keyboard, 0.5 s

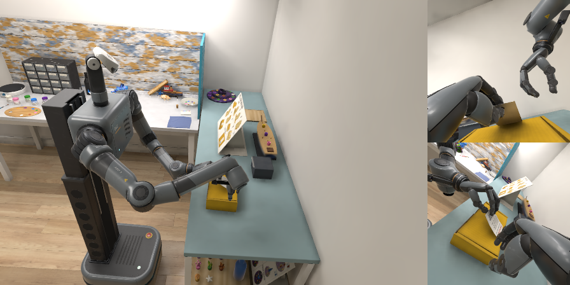R 135 838 823, 0 100 0, 15 0 99, 29, tips 17 24 124, 26 69 124, 6 70 125, -15 70 121. L 81 855 949, 83 45 -32, -53 82 -22, 0, tips 17 -43 121, 24 -53 124, 6 -59 123, -14 -58 120. Base. Camera 1838, 4 56 83, 100 -7 0

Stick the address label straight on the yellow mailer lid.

L> a8 f18 w1 thumb 1 1 1
